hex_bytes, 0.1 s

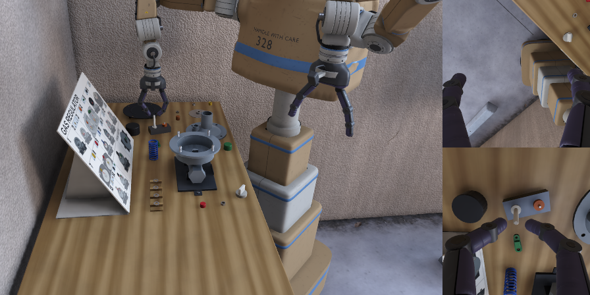R -218 630 1346, 0 100 0, 99 -1 16, 22, tips 0 -20 146, 0 19 146. L 255 393 841, 0 100 0, -78 0 62, 126, tips 0 75 146, 0 -74 147. Base. Camera 714, 3 49 87, 100 -5 0

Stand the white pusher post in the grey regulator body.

7FD80183C800800800E1180080C8008007F3800800800800800800800000800800800800800800800800800
